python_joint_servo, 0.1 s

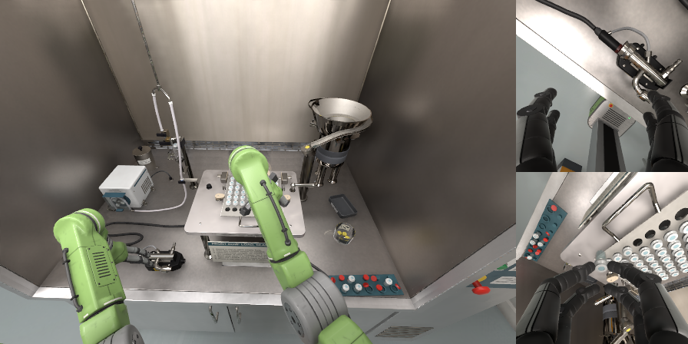R joints -29 6 67 56 78 165 73, 550 -51 308, 30 -30 -91, 69 72 -1, 16, tips 18 -17 146, 18 15 146, -18 11 145, -18 -11 144. L joints 36 -20 74 55 126 140 -145, 407 434 143, 0 0 -100, 57 -82 0, 126, tips 18 74 147, 18 -74 147, -18 -74 147, -18 74 147. Torso joints 751. Base. Head 0 41. Camera 117 2 826, 75 0 -66, 0 -100 0
right.servo_j([-0.512, 0.103, 1.166, 0.974, 1.354, 2.873, 1.267])
right.gripper.move(0.016)
right.move_thumb(0.018, -0.017, 0.146)
right.move_index(0.018, 0.015, 0.146)
right.move_middle(-0.018, 0.011, 0.145)
right.move_ring(-0.018, -0.011, 0.144)
left.servo_j([0.627, -0.345, 1.288, 0.961, 2.201, 2.443, -2.530])
left.gripper.move(0.126)
left.move_thumb(0.018, 0.074, 0.147)
left.move_index(0.018, -0.074, 0.147)
left.move_middle(-0.018, -0.074, 0.147)
left.move_ring(-0.018, 0.074, 0.147)
torso.move(0.751)
base.move(0.000, 0.000, 0.000)
head.move(0.000, 0.714)

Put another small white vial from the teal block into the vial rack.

right.servo_j([-0.534, 0.372, 0.874, 0.970, 1.437, 2.789, 1.391])
right.gripper.move(0.001)
right.move_thumb(0.018, -0.012, 0.145)
right.move_index(0.018, 0.010, 0.145)
right.move_middle(-0.018, 0.010, 0.145)
left.servo_j([0.628, -0.346, 1.290, 0.960, 2.201, 2.445, -2.532])
